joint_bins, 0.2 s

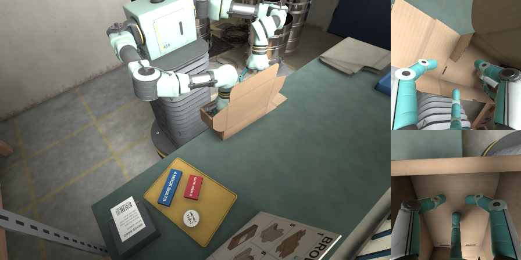R joints 91 14 -102 90 -118 94 82, 504 -21 795, 1 0 -100, -82 57 -1, 40, tips 0 -31 145, 24 15 144, -22 13 144. L joints 79 44 -71 114 -132 103 3, 501 149 878, 22 -25 -94, 80 -50 32, 81, tips 0 48 146, 42 -24 147, -42 -24 147. Torso joints 259. Base. Camera 954 -430 1503, -54 30 -78, 59 80 -10

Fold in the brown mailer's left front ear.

128 128 128 128 128 128 128 52 128 128 128 129 129 128 128 128 128 112 148 150 137 158 117 129 145 128 128 128 128 128 128 128 128 128 128 128 128 128
